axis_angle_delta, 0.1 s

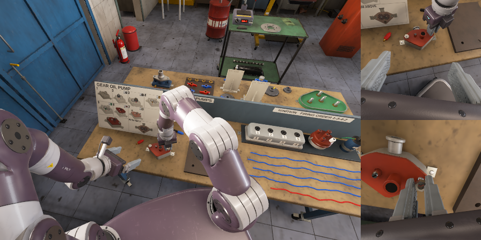R 459 -90 76, -1 0 -100, -10 -99 0, 16. L 358 95 283, 45 -51 -73, -75 -66 -1, 94. Base. Camera 14 -22 910, 58 -18 -79, -30 -95 0

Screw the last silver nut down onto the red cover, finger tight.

right position: 0.0 0.0 -0.6; gripper: 1.0
left position: 0.0 0.0 0.0; rotation: 0.18 -0.98 -0.08 0.1
base: 0.0 0.0 0.0
